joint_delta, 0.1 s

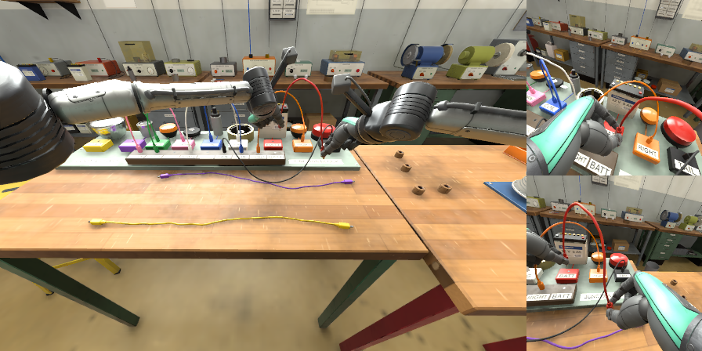R joints 122 61 -104 117 57 -61 102, 596 -167 977, 28 39 -88, 90 -44 9, 0, tips 14 35 125, 16 58 125, 6 44 67, -10 41 60, -21 40 55. L joints 119 15 -104 76 58 -56 129, 719 -48 1003, 41 -56 -72, -80 -60 2, 1, tips 13 -34 124, 16 -56 126, 7 -45 63, -11 -43 56, -22 -42 51. Torso joints 172. Base. Head 0 27. Camera 187 0 1225, 77 0 -64, 0 -100 0

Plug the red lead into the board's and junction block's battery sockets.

R467507514499462559581499t500505499i500496499m500500500r499501499l500501499 L467471483408499557468499t502490497i502511496m500500500r500500500l501500501 T497 B500500500
